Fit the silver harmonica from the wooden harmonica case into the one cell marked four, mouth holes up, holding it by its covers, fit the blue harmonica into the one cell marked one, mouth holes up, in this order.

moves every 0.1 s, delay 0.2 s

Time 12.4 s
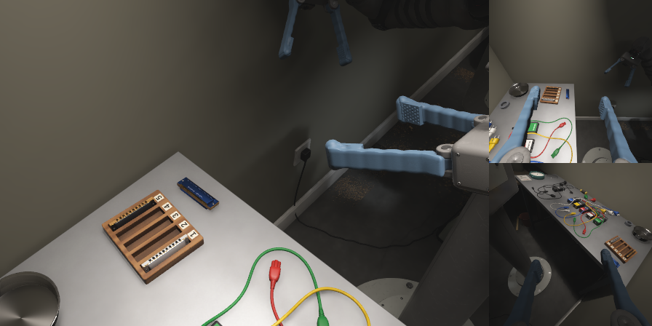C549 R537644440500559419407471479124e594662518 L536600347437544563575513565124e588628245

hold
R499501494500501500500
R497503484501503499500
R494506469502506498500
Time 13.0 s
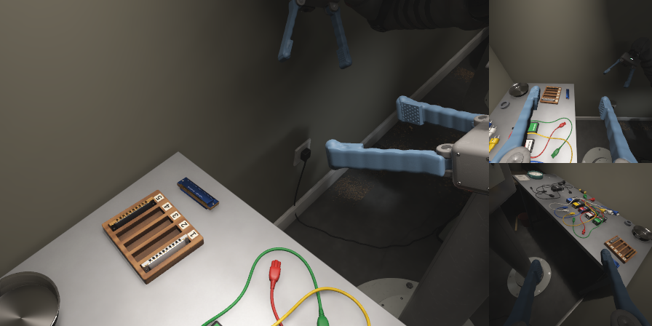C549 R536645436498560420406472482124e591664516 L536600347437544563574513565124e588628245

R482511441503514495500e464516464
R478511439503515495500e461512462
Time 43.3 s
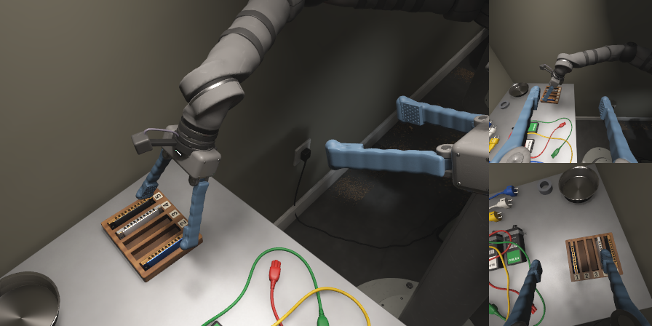C549 R465671366463588470437500577124e532607457 L536600347437544564575513565124e588628245

hold
hold
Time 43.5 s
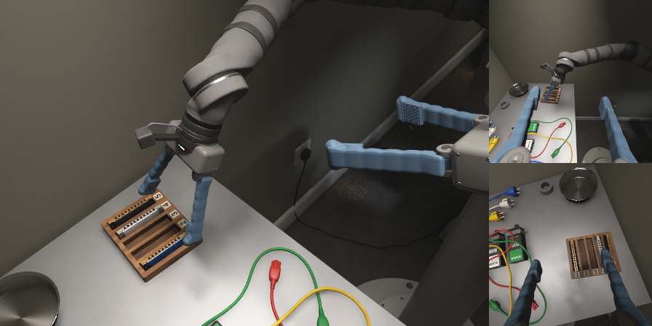C549 R465670366463588470437500577124e532606457 L536600347437544563575513565124e588628245

hold
hold
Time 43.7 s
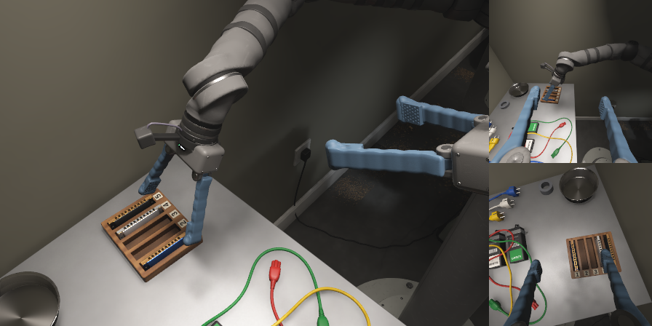C549 R465670366464588470437500577124e532606457 L536600347437544563575513565124e588628245

hold
hold
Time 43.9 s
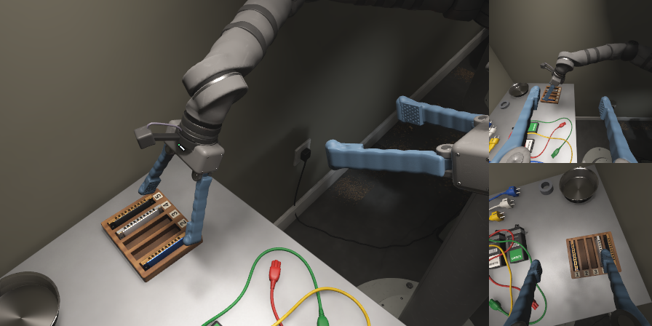C549 R465670366464588470437500577124e532606457 L536600347437544563575513565124e588628245

hold
hold
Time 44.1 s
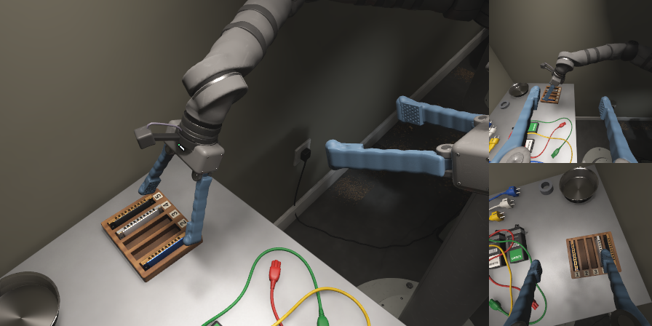C549 R465670366464588470437500577124e532606457 L536600347437544563575513565124e588628245

hold
hold
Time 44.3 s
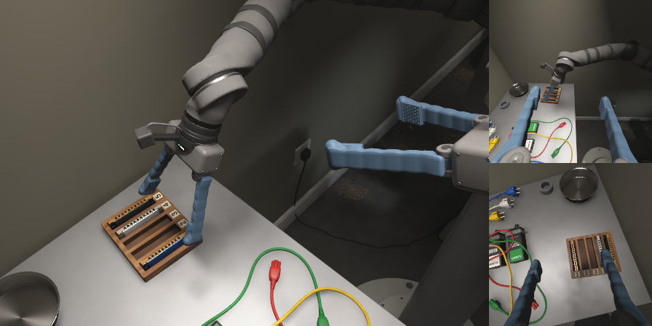C549 R465670366464588470437500577124e532606457 L536600347437544563575513565124e588628245

done
